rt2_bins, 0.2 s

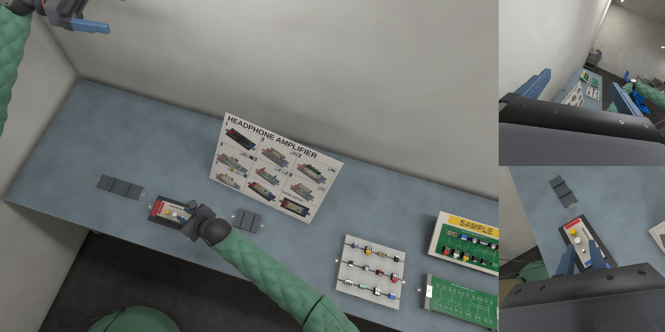R 614 -171 110, 27 68 -68, 93 -37 0, 26. L 893 23 661, 15 -99 -7, -98 -16 14, 110. Camera 374 -403 1230, 39 5 -92, 26 -96 5

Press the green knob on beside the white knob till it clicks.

0 127 89 128 128 128 124 194 128 128 128 128 128 128 0
